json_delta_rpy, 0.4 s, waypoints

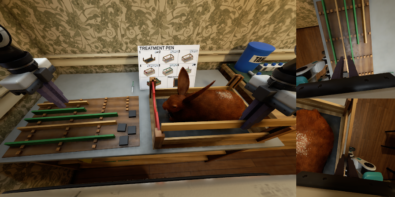R 290 -364 1002, -19 2 -98, -98 0 19, 9. L 419 341 1011, -1 -1 -100, 100 1 -1, 15. Base. Head -3 50. Camera 147 -5 1340, 64 -3 -76, -5 -100 0

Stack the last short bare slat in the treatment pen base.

{"right": {"position": {"x": 0.7, "y": -6.0, "z": -4.0}, "rotation": {"roll": -0.3, "pitch": 0.2, "yaw": 0.1}, "grip": 0.00}, "left": {"position": {"x": 79.5, "y": 110.2, "z": -55.3}, "rotation": {"roll": 0.3, "pitch": -1.0, "yaw": 0.6}}, "base": {"forward": -0.2, "left": 0.0, "turn_left": 0.0}, "head": {"pan": 0.1, "tilt": -0.1}}
